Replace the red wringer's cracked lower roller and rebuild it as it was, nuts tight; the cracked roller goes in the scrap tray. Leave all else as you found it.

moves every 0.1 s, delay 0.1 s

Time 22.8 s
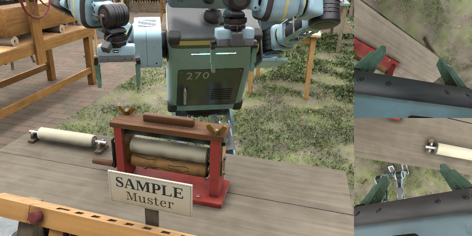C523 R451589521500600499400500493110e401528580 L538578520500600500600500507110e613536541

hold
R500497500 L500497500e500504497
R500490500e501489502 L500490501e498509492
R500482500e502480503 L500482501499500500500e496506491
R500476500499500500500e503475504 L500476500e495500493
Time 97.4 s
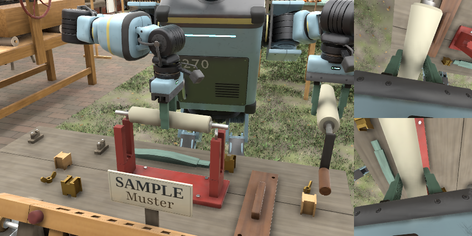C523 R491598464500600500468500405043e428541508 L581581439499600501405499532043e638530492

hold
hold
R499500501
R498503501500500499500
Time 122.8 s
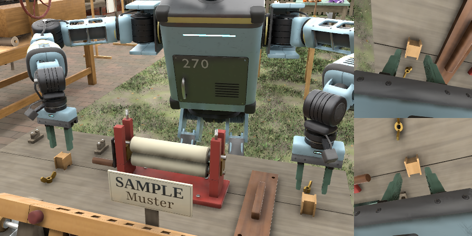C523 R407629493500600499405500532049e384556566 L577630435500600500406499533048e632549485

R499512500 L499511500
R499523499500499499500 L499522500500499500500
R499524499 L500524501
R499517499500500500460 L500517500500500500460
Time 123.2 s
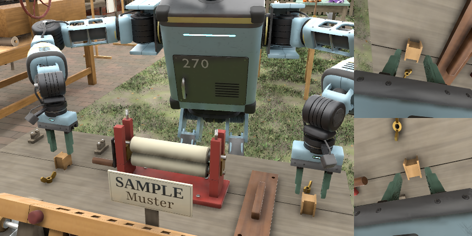C523 R407634493500600499405501532049e385558565 L577635435500600500406499533048e631552484

R500510501500500501460 L500509500500500500460
R500504500499500500460 L500503500499500500460
R500501500500500500466 L500501500500500500467
R500501500500500500500
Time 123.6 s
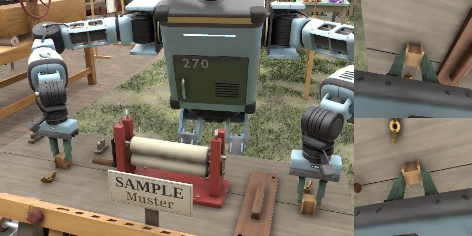C523 R406639493500600499405501532033e385559564 L577639435499600500405500533033e630554484

hold
hold
hold
hold
R502486500 L497486501
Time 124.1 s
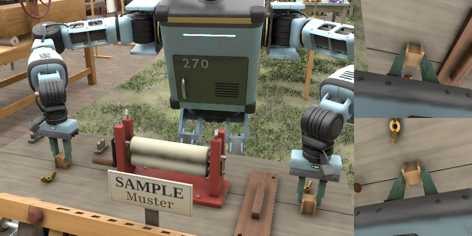C523 R406639493500600499405500532033e385559564 L577639435500600500405500533032e630554483

R506470498e499489502 L493470503
R518458493 L481457506
R529453489 L469453511e489474496
R535451487 L462451512
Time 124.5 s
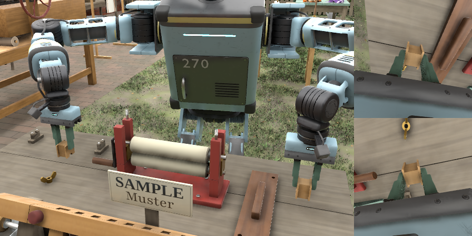C523 R412625491500600499405501532033e385556564 L571626437499600500405499532032e630549484

R536451486 L461451513
R537452487 L461452513
R537452486e511479472 L461451513
R537452486 L461452513
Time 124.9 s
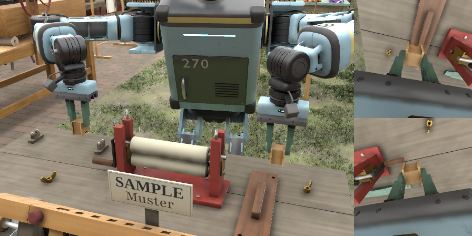C523 R428604486500600499405501532033e387550554 L554604443500600500405500532032e622538481

R537452486 L461452513
R536452487 L461452513
R537453486 L460453513e469474501
R540461485500501500500 L457460515e464475502
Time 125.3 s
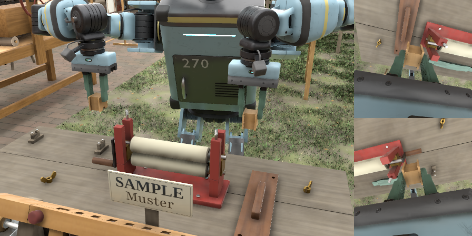C523 R444582480500600499405501532033e394540541 L537583449500600501405500533032e611528480

R541476485 L457474515
R529511489e516500479 L469510510
R515540494e504512489 L484541504499500500500
R505546498 L494547501
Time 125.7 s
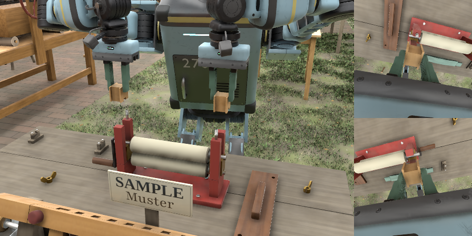C523 R458579475500600499405500532033e404534529 L522580454500600501405500532032e596522480

R501533500 L499533500
R500517501 L501518501
R500506501
hold
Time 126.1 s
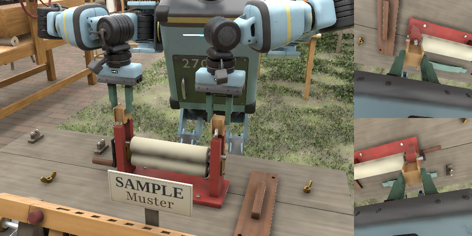C523 R459591474500600499405501532033e403540528 L521592454500600500405500533032e595528477

hold
R500501500501500500500 L499501499
R500502501501499500500 L499502498
R500506501 L500506498
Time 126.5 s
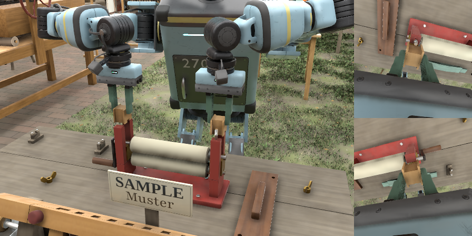C523 R459592475500600500405500532033e403541528 L521592454500600500405500533032e595528477

R500510500 L500510500
R500517500 L500517500
R500523500 L500523500
R500527500 L501528500
